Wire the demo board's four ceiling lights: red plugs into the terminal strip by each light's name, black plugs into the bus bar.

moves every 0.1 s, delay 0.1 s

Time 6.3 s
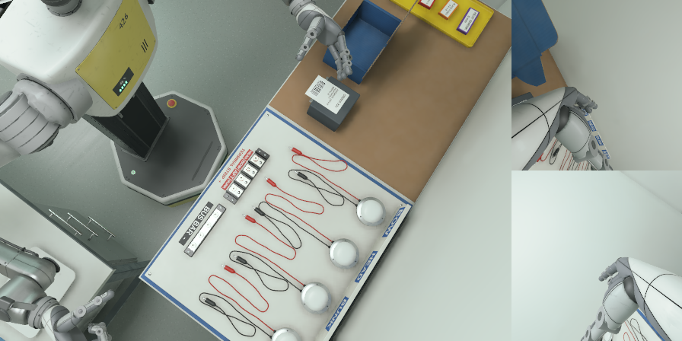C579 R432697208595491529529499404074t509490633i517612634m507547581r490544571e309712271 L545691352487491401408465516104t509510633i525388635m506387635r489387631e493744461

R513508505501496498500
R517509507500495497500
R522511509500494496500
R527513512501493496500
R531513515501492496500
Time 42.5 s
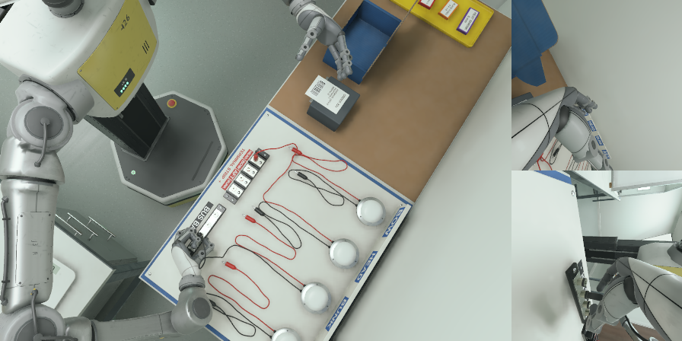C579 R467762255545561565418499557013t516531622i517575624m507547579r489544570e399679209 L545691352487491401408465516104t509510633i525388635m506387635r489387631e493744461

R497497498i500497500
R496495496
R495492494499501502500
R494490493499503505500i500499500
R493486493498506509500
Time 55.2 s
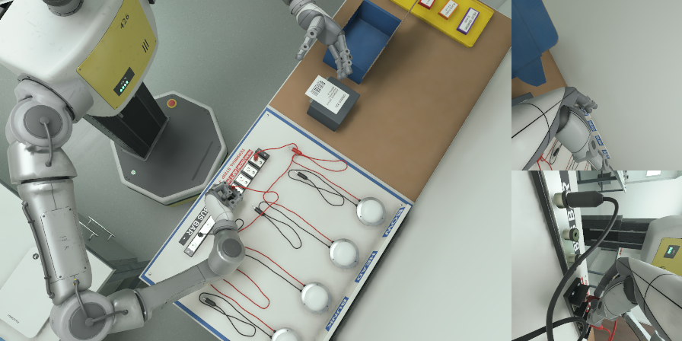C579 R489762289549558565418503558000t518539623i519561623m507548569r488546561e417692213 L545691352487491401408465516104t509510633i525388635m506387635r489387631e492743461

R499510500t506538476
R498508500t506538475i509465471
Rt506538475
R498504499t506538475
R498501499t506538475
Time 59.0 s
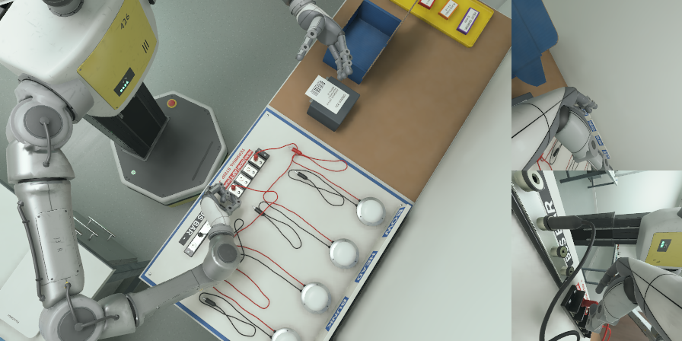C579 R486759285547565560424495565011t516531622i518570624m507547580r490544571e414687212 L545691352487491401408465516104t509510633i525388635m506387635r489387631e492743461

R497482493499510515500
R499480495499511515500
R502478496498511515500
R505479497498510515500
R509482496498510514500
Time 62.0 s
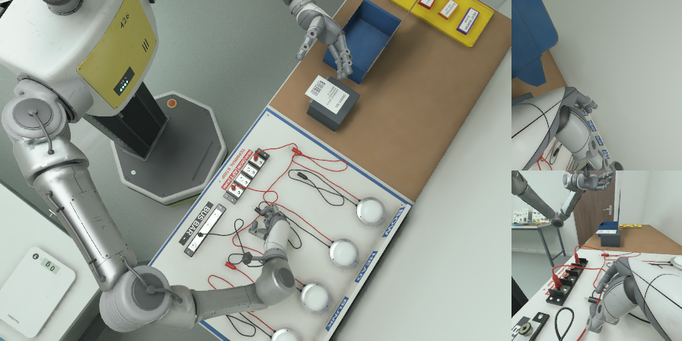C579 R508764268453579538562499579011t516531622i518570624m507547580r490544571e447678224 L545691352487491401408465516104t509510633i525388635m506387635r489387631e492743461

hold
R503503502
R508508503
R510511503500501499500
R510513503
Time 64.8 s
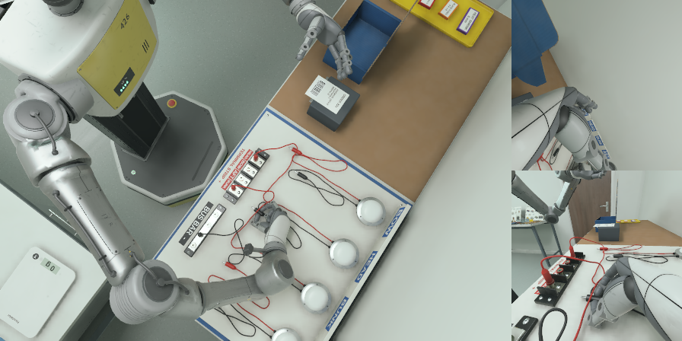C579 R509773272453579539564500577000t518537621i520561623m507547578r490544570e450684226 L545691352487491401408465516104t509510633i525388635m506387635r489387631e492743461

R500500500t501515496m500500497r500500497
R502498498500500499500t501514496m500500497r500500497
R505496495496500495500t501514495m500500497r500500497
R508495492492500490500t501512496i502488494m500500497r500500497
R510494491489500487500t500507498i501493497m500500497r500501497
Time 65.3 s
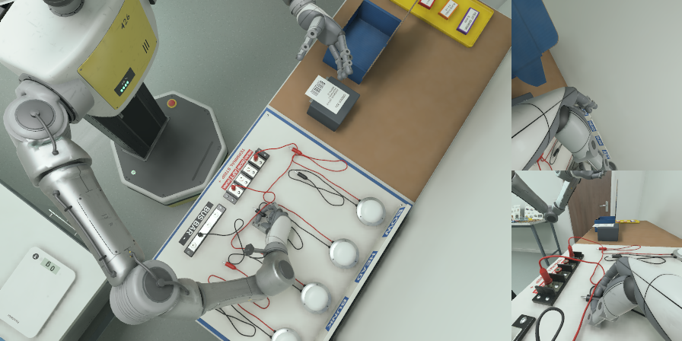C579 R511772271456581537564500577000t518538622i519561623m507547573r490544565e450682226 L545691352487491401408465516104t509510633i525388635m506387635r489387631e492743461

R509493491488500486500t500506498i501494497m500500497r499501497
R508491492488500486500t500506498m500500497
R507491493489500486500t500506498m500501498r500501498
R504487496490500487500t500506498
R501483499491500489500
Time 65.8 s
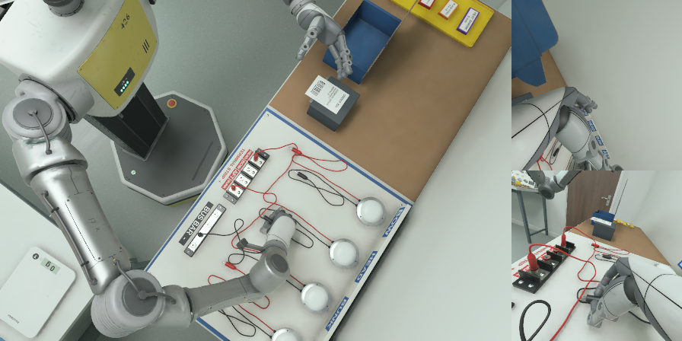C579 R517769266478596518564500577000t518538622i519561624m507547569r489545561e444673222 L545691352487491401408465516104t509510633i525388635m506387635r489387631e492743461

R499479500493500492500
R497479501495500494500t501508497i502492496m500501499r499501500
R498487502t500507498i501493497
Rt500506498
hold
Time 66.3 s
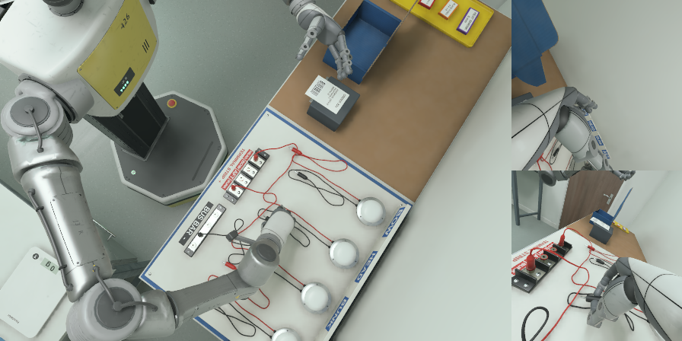C579 R518761265492599507564500577001t518538622i519561624m507549568r489546560e439664219 L545691352487491401408465516104t509510633i525388635m506387635r489387631e492743461

R499499500
R498498500
R497495500501497497500
R495491500501494495500
R493488500501490492500
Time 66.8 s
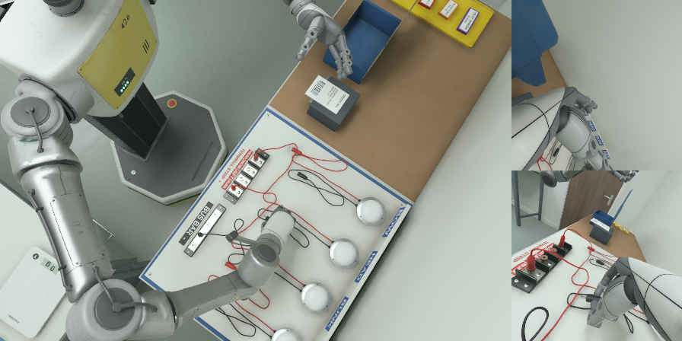C579 R518760265494600508563498578001t518538622i519561624m507549567r488547560e438664219 L545691352487491401408465516104t509510633i525388635m506387635r489387631e492743461

R492485500502487490500
R491482499503486489500t500507498
R489479499503486489500t501509498i502491496
R486478499502486489500t501510497i502490495
R483479500502486489500t501512496i502489494
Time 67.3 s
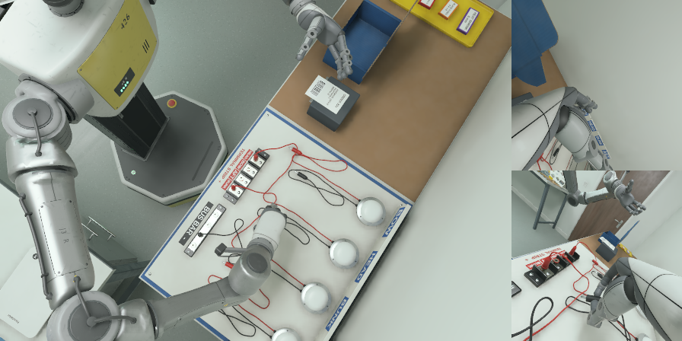C579 R514751265510599511542485590001t518538622i519561624m507549567r488547560e428666215 L545691352487491401408465516104t509510633i525388635m506387635r489387631e492743461

R479482500502486490500t501513495i502487493
R476486499503486490500t502514494i503486492
R474491498503485489500t501514495
R472496498503485489500t501514495
R472499499502486490500t502514495
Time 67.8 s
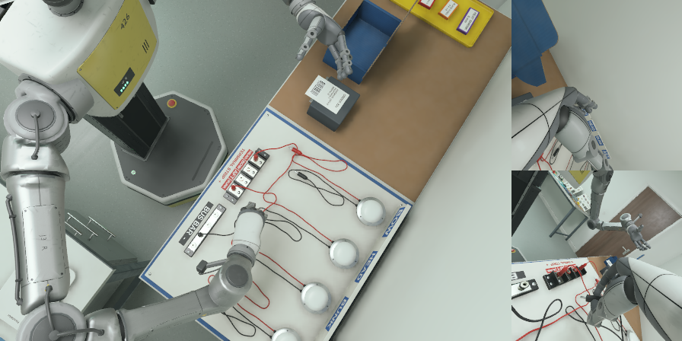C579 R503742264526594520512476596000t518538622i521560623m507549567r488547560e414667211 L545691352487491401408465516104t509510633i525388635m506387635r489387631e492743461

R472501499502486490500t501514494i500487493
R472502499503486490500
R472502499503486489500
R472502498502486489500e484501499
R472503499502485490500
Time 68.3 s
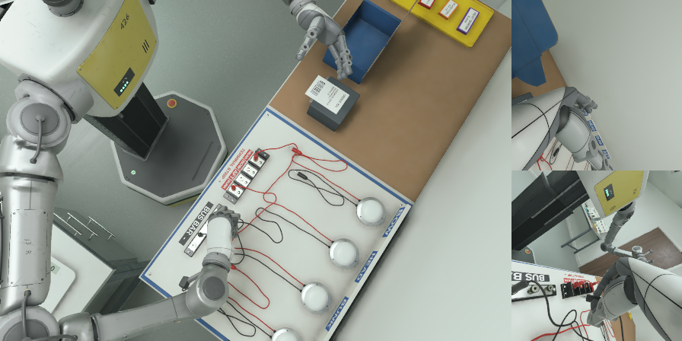C579 R489743264538586533481473594000t518538622i519560623m507549567r488547560e401671209 L545691352487491401408465516104t509510633i525388635m506387635r489387631e492743461

R474505499502485490500
R476508499502486489500
R479510498502486489500
R483513499502486490500
R488515500502486490500t502512496i502489495
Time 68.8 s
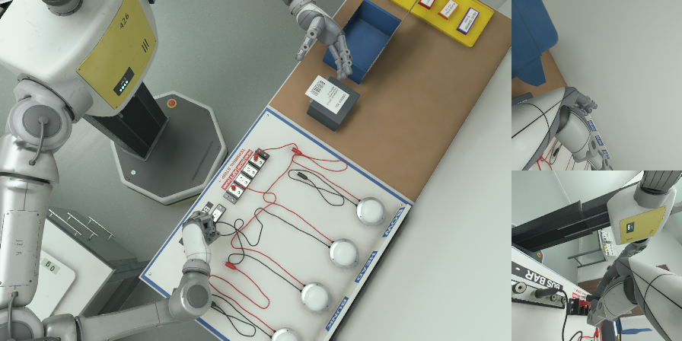C579 R476746263545576547451477584000t518538622i519560623m507549567r488547560e394673209 L545691352487491401408465516104t509510633i525388635m506387635r489387631e492743461

R492516499502486489500t502511497i502491496
R496515499502486489500t501506498i501495498
R498514500502486490500
R499511500501487491500
R499509500501489492500i501494497
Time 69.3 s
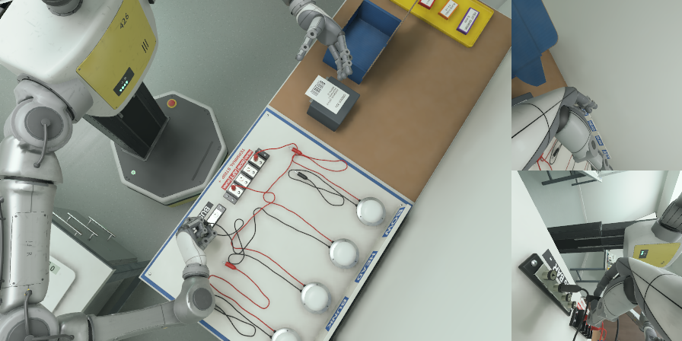C579 R472754263545564563427486567001t518538622i519561624m507549567r488547560e397680209 L545691352487491401408465516104t509510633i525388635m506387635r489387631e492743461

R500507501500493495500t500507498i501493497
R500505501500497498500t500507498
R499502501500499499500
hold
hold
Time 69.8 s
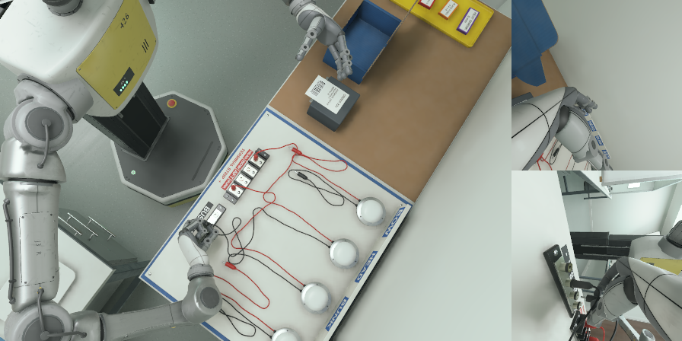C579 R472757263542559569419492558001t518538622i519561624m507549567r488547560e401684210 L545691352487491401408465516104t509510633i525388635m506387635r489387631e492743461

hold
hold
hold
R499500499500500499500
R498501498500500497500
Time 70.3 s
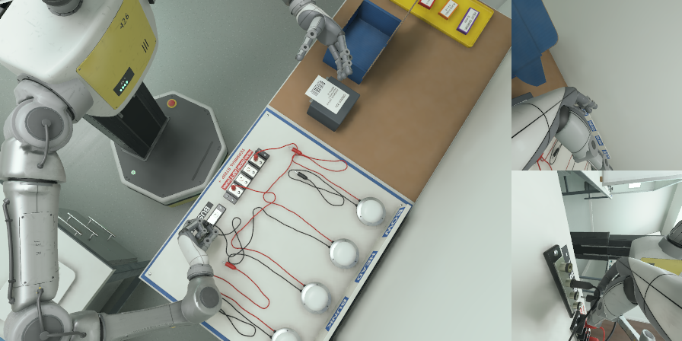C579 R472757263542559568419492558001t518538622i519561624m507549567r488547560e400684210 L545691352487491401408465516104t509510633i525388635m506387635r489387631e492743461

R498501499
R499502500
R499503501
R499504501
R499504501
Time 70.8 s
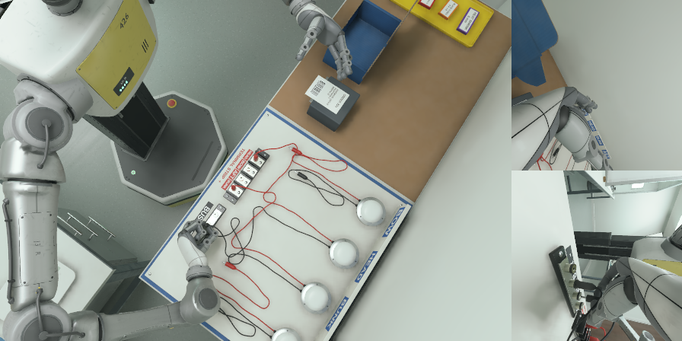C579 R471759262544558568418494558001t518538622i519561624m507549567r488547560e400685210 L545691352487491401408465516104t509510633i525388635m506387635r489387631e492743461

R499503501
hold
R499501500t501508497i502492496
Rt501509497i502491496
Rt501510496i502489495
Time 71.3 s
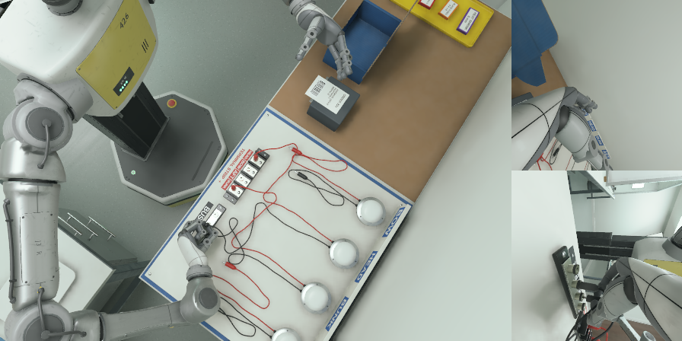C579 R471760262544558568418494558001t518538622i519561624m507549567r488547560e400686210 L545691352487491401408465516104t509510633i525388635m506387635r489387631e492743461

Rt501512496i502488494
Rt501513495i502487493
Rt502518493i503482490m500500501
R500502501t504530485i506472480r500500501
R500504501t505538478i508466472
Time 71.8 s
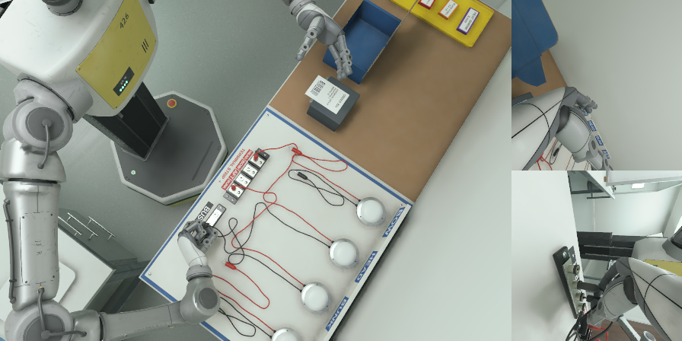C579 R471760262544558568418494558000t518539622i520560623m507549568r488547560e400686210 L545691352487491401408465516104t509510633i525388635m506387635r489387631e492743461

R499506500t505538477i508466471
R499508501t505538477r500500499
R498509501t505537477
R498511501t505537477m500500499
Rt505537477
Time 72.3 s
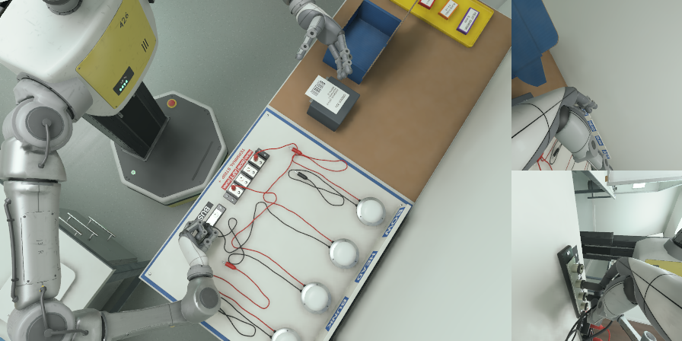C579 R472762263544558568418494558000t518540622i519562623m507549568r488547560e401687210 L545691352487491401408465516104t509510633i525388635m506387635r489387631e492743461

R498508500t505537477
R498503500t505537477
R498499500t505536477
R498497500t505536477e503495499
R498496500t505536477e503495499
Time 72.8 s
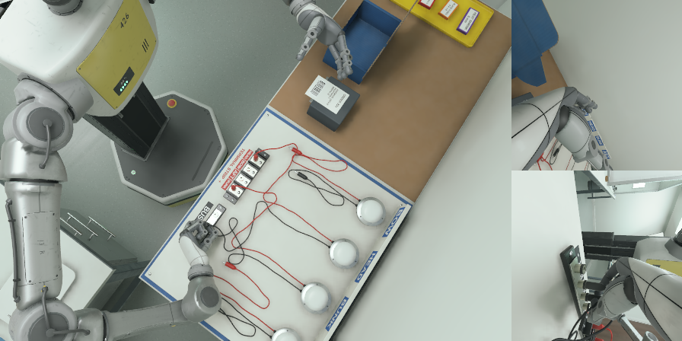C579 R472763263544558568419494558000t518541622i519562623m507549567r488547560e401687210 L545691352487491401408465516104t509510633i525388635m506387635r489387631e492743461

Rt505536476e500499500
Rt505537476
Rt505537476
Rt505537476
R498498500t505537476
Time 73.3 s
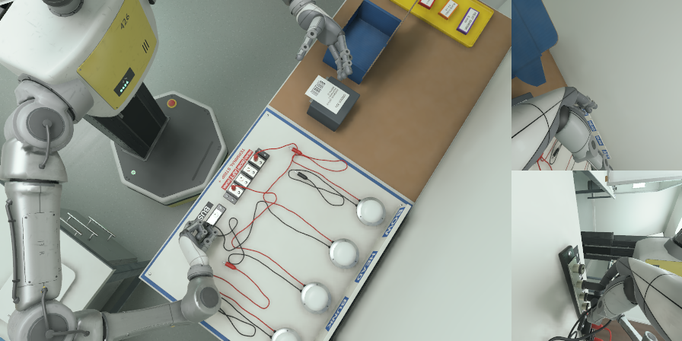C579 R472762262544558568418494558000t518541623i519562623m507549567r488547560e401686210 L545691352487491401408465516104t509510633i525388635m506387635r489387631e492743461

Rt505537476i509464471
Rt505536476i509464472
Rt503527484i506472481m500499503r501499502
R498499500t500507495i502491495m500498508r501497507
Rt499492499i499507500m500500509r500498507
Rt498490500i498510501m500500510r500499506
Rt498490500i498511501m500500508r500500506
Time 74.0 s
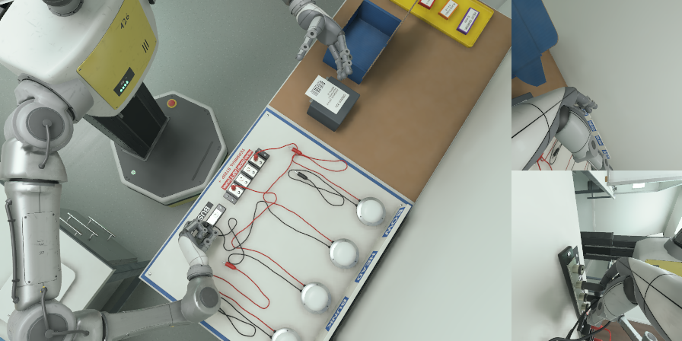C579 R471762262544558568418494558002t518537621i519564622m507547575r489544567e401686210 L545691352487491401408465516104t509510633i525388635m506387635r489387631e492743461

Rt499495501i499505501m500500506
Rt500499500m500500504
Ri500498500
Rt500501500
Rm499501501
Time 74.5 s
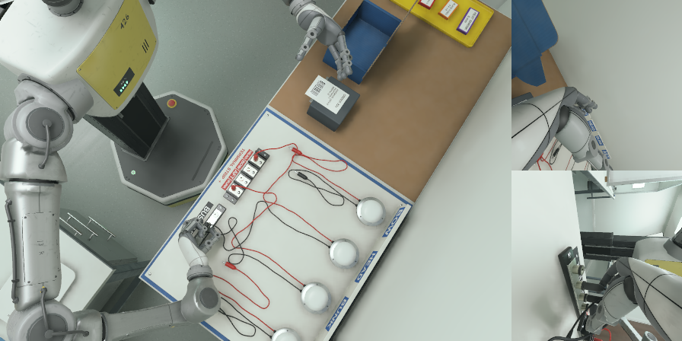C579 R471762262544558568419494558012t516531622i518571624m507547582r489544572e401686210 L545691352487491401408465516104t509510633i525388635m506387635r489387631e492743461

Rm499501500
hold
R498498499m500500499
R496495497
R495493494499501501500
R494491493499503504500m500500499
R494489492498506509500
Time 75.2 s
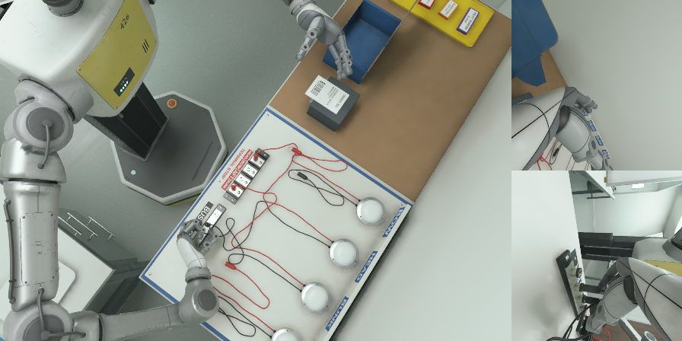C579 R470761261544559568419494558012t516531622i518570624m506547581r489544572e399685210 L545691352487491401408465516104t509510633i525388635m506387635r489387631e492743461

R494486491497508513500
R495483491496509514500
R496480491496509515500
R499477492496509515500
R502476494496509515500
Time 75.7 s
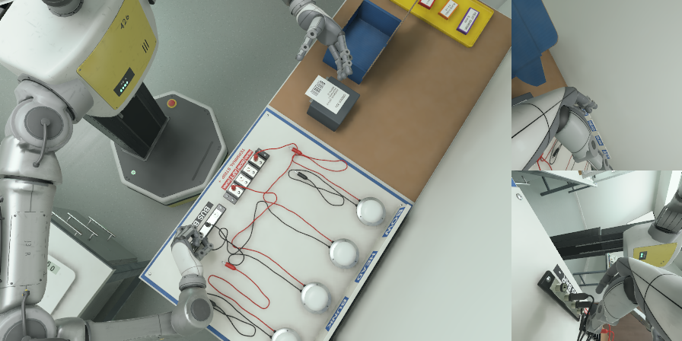C579 R468753255538572558431480570012t516531622i518570624m506547580r489544572e396677209 L545691352487491401408465516104t509510633i525388635m506387635r489387631e492743461

R506479493496509515500
R510483490496510515500
R513487486496510515500
R514492484496509515500
R515496484496509515500
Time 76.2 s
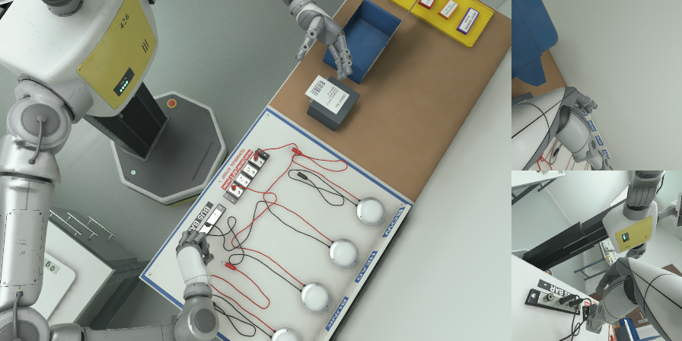C579 R471744249524586546453469583012t516531622i518570624m506547580r489544572e399670209 L545691352487491401408465516104t509510633i525388635m506387635r489387631e492743461

R515498484496510515500
R515499483496510515500e523498502
R514500483495509515500e525500503
R515503484495509514500e525504504
R515506484495510514500
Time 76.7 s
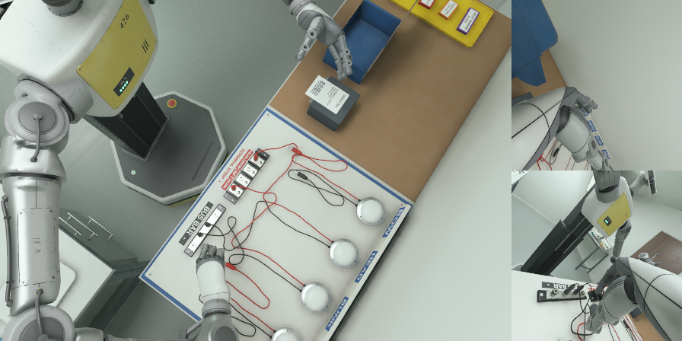C579 R479743239505593536478466591012t516531622i518570624m506547580r489544572e410670210 L545691352487491401408465516104t509510633i525388635m506387635r489387631e492743461

R513509486495510515500
R511512488495509515500
R509515491495509515500
R506517494496509515500
R505517497495510514500
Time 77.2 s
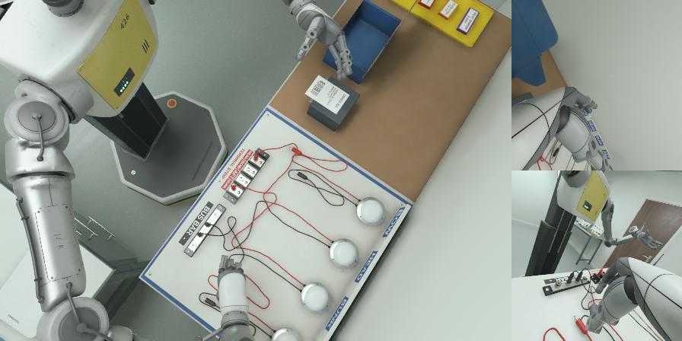C579 R485750231484594530505471595012t516531622i518570624m506547580r489544572e422674213 L545691352487491401408465516104t509510633i525388635m506387635r489387631e492743461

R503516498495510514500
R503514499495509515500
R503513499496509515500
R503512499496509514500
R502511499495509514500
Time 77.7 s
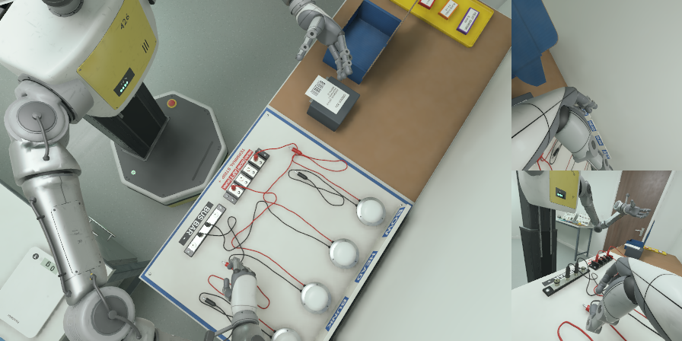C579 R487759229461588528531484594012t516531622i518570624m506547580r489544572e433682217 L545691352487491401408465516104t509510633i525388635m506387635r489387631e492743461

R501509499495509514500
R501507500496508512500
R501506500497506508500
R500504500498504505500
hold
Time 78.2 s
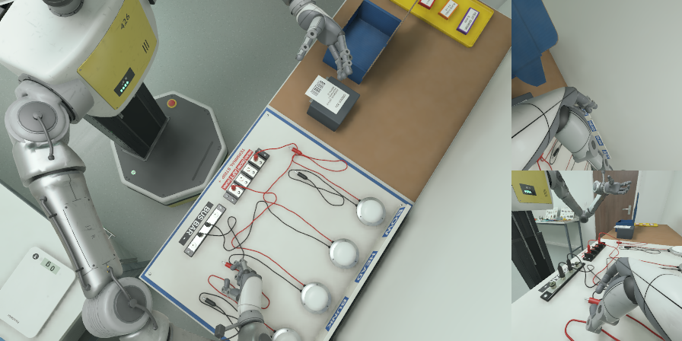C579 R488763228447580529545498589012t516531622i518570624m506547580r489544572e437685219 L545691352487491401408465516104t509510633i525388635m506387635r489387631e492743461

hold
hold
R500505505500501500500
R500512510
R499516511500501500500
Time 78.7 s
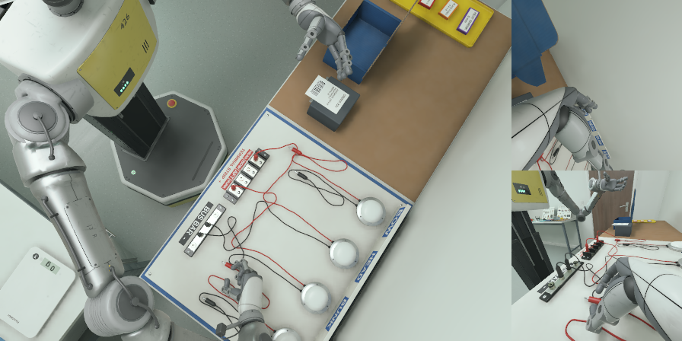C579 R488765229446579529547500588012t516531622i518570624m506547580r489544572e438686220 L545691352487491401408465516104t509510633i525388635m506387635r489387631e492743461

R499516509500502499500
R499513506
R499509503
R499505501
R499502501499500500500
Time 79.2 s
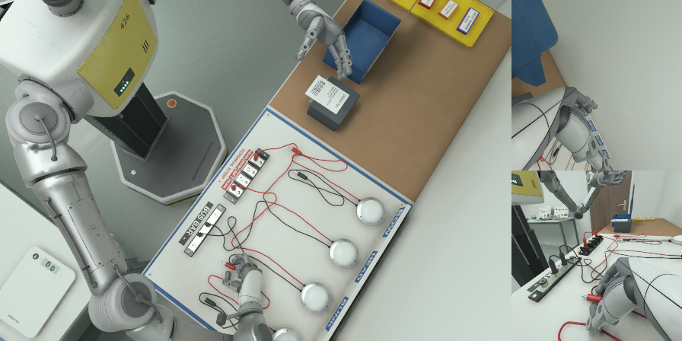C579 R488772232447579531549499587012t516531622i518570624m506547580r489544572e438691220 L545691352487491401408465516104t509510633i525388635m506387635r489387631e492743461

hold
Ri500501500
Ri500499500
Rt500504501i500496501
hold
Ri500495500
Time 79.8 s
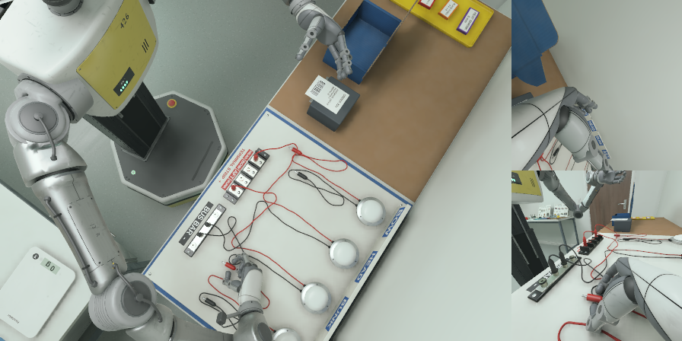C579 R488772232447579530549500587011t517531622i518569623m506547580r489544572e438690220 L545691352487491401408465516104t509510633i525388635m506387635r489387631e492743461

Rt501505500i501495500
Rt501505500i501495500
Ri501495500
R498502501t500499500i500495500
Rt500505499i500495498m500500499r500500499
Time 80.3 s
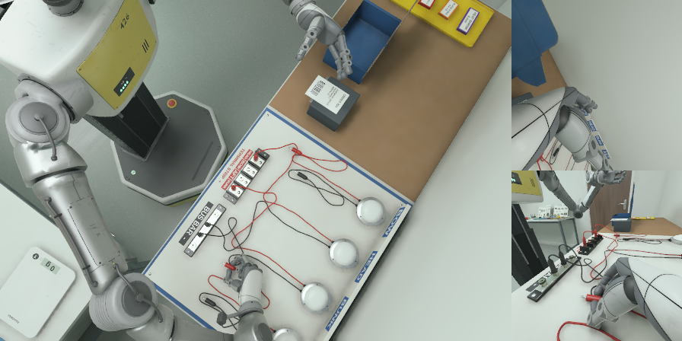C579 R488773232447579530549500587002t517537622i519563624m506547580r489544572e438690221 L545691352487491401408465516104t509510633i525388635m506387635r489387631e492743461

Rt501511497i501490495m500500497r500500497
Rt501516495i502486492m500500496
R498499500t501515495r500500497
R498495501t501514495m500500497r500500497
R498488502501498496500t501512496i502489494m500500497r500500497
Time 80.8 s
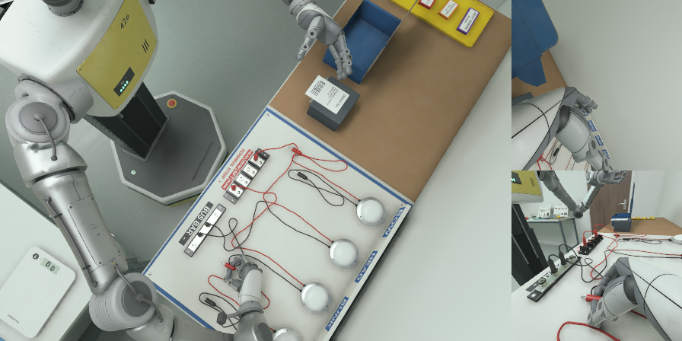C579 R488773232447579530549500587000t518538622i519561623m507547576r489544569e438690220 L545691352487491401408465516104t509510633i525388635m506387635r489387631e492743461

R498481503502495492500t500507498i501493497m500500497r500500497
R498477505502493490500t500506498i501494497m500500497r500500497
R498477507503492489500t500506498m500500497r500501497e494481495
R499485505502495493500t500506498m500500497r500501497e497488498
Rt500506498m500500497r500501497
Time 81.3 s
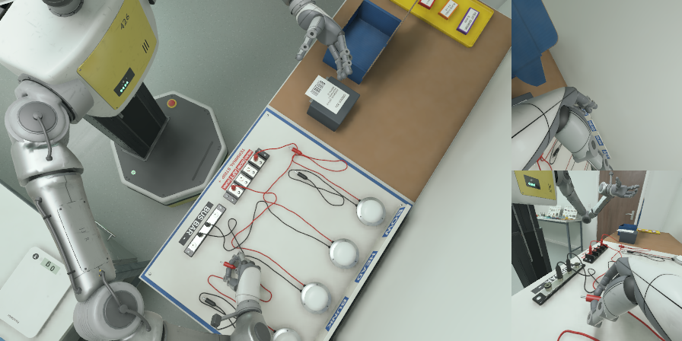C579 R488763234456586527539490592000t518538622i519561624m507547571r489545563e433681217 L545691352487491401408465516104t509510633i525388635m506387635r489387631e492743461

hold
Rt500506498m500501498r500501498
R498498501501499499500
R498492503501498497500
R499486506502496493500
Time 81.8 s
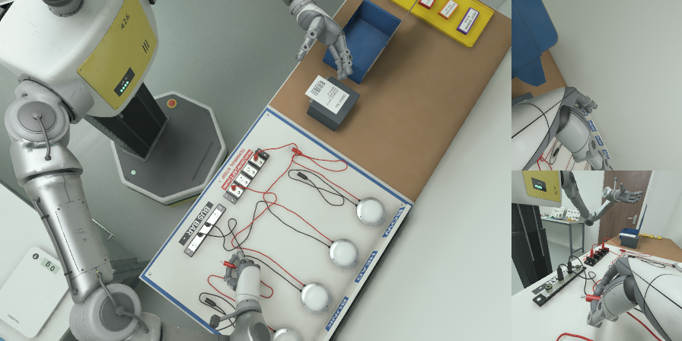C579 R488763234457586528538489592001t518538622i519561624m507548568r489546560e433681217 L545691352487491401408465516104t509510633i525388635m506387635r489387631e492743461

R499479508503493489500
R498474510504490486500
R499469513504490485500t500507498i501493497r500501500
R499468516504490484500t501509497i502492496m500501500
R501469520504490484500t501510496i502490495
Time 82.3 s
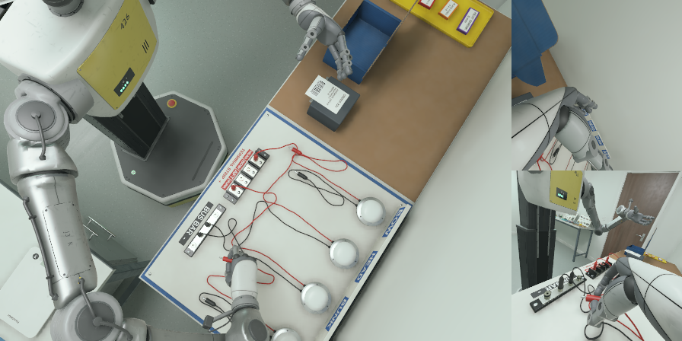C579 R489750240474593528519477595001t518538622i519561624m507548568r489547560e424672213 L545691352487491401408465516104t509510633i525388635m506387635r489387631e492743461

R503473524505490485500t501512496i502489494
R504480529505489485500t501513496i502487494
R506488533505490485500t501514495i502486493
R507494535505490485500t501514495i503486493
R507498535505490484500t501514495
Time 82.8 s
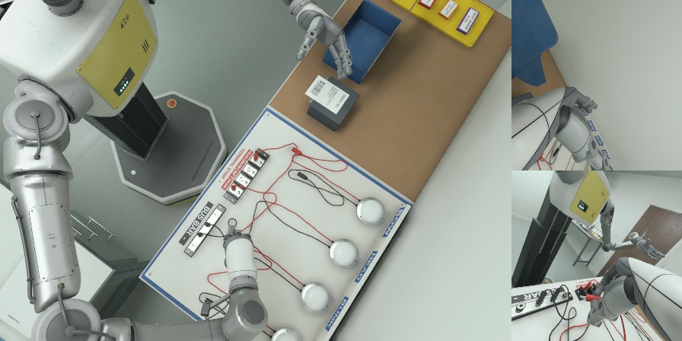C579 R492739253494595531494468595000t518539622i519561624m507549568r489547560e421669212 L545691352487491401408465516104t509510633i525388635m506387635r489387631e492743461

R507499535505490484500t501514495e506508502
R507499535504490484500t501514495e509507501
R507500535504490485500t502514494e510509503
R505501535505490485500t501514494
R502502535505490484500
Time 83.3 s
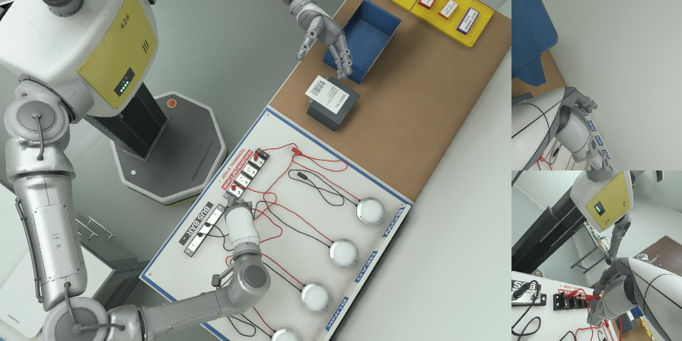C579 R497739273515591540466467588000t518539622i521561624m507549568r489547560e424673213 L545691352487491401408465516104t509510633i525388635m506387635r489387631e492743461

R500502536505490484500
R496505535504490484500
R493509533504490484500
R492515526505489484500
R493522518505489484500
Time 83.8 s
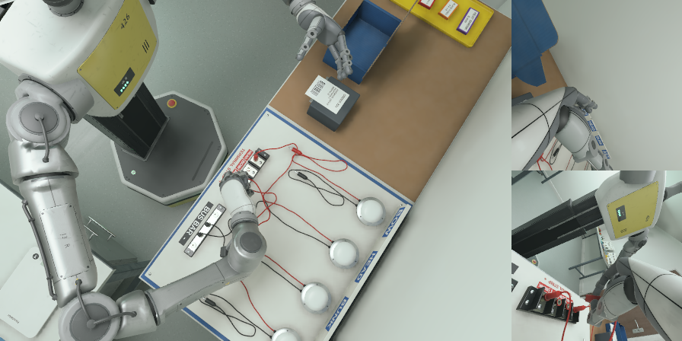C579 R497741292532580551441474577000t518539622i521561624m507549568r489547560e426681214 L545691352487491401408465516104t509510633i525388635m506387635r489387631e492743461

R496524510504490484500
R497524504504490485500t502509496i500491495m500500499
R497521502504491487500t502506498i499494497
R498517500503493489500t502506498
R499512500501495492500t502506498i500494497
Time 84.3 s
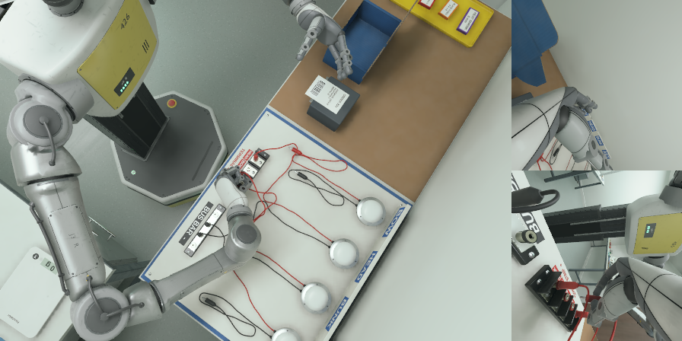C579 R496753298541564565422488562001t518538622i520561624m507549567r489547560e425694216 L545691352487491401408465516104t509510633i525388635m506387635r489387631e492743461

R499509500500498495500t502506498
hold
R499501500500500500500
hold
hold
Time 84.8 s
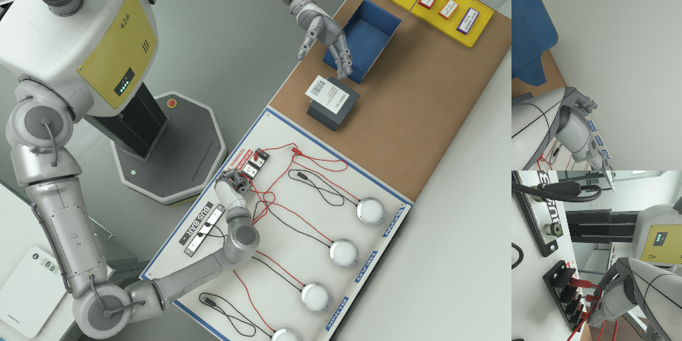C579 R496757298543560567419494558001t518538622i519561624m507549567r489547560e425698217 L545691352487491401408465516104t509510633i525388635m506387635r489387631e492743461

hold
R499500499
R498501499
R498502499
R499502500
R499503500
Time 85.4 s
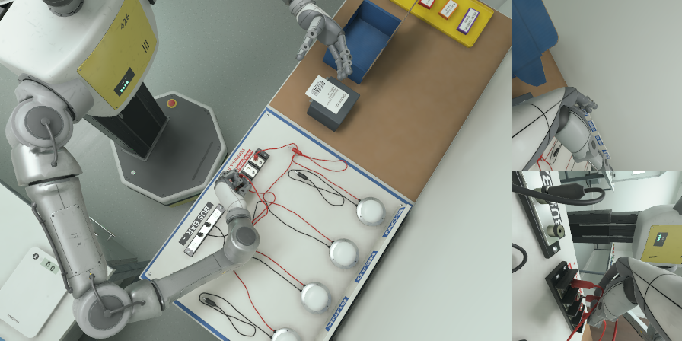C579 R495758297543560567419493558001t518538622i519561624m507549567r489547560e424698217 L545691352487491401408465516104t509510633i525388635m506387635r489387631e492743461

R499504500
R499504501
R499503501
hold
R499501500t500507498i501493497
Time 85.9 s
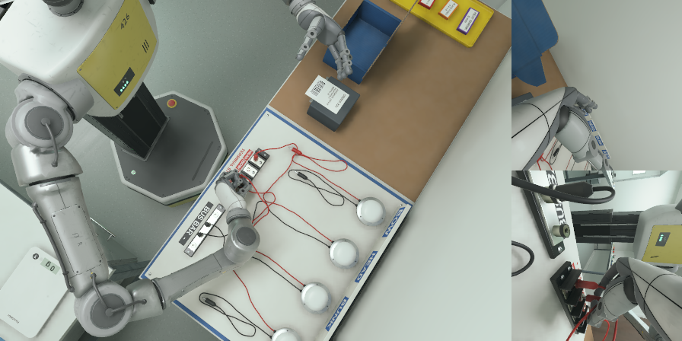C579 R495760297543560567419493558001t518538622i519561624m507549567r489547560e425699217 L545691352487491401408465516104t509510633i525388635m506387635r489387631e492743461

Rt501509497i502491496
Rt501510497i502490495
Rt501512496i502488494
Rt501513495i502487493
Rt502518493i504482490m500500501r500499501
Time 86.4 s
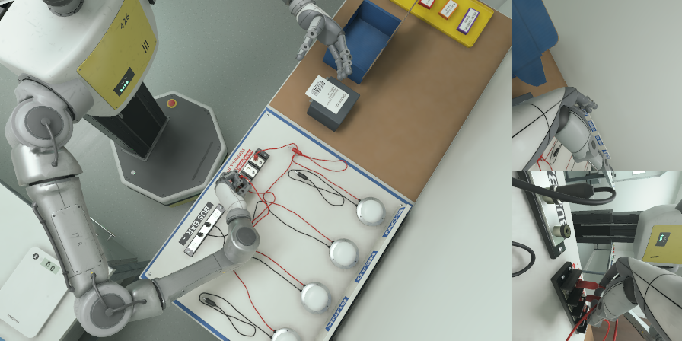C579 R495760297543560567419493558000t518539622i519561623m507549567r489547560e425699217 L545691352487491401408465516104t509510633i525388635m506387635r489387631e492743461

R499502501t503530485i506472481m500499502
R499504501t505537478i508466472
R499506501t505538477
R499507501t505538477i508466472m500501499
R498509501t505537477r500501499
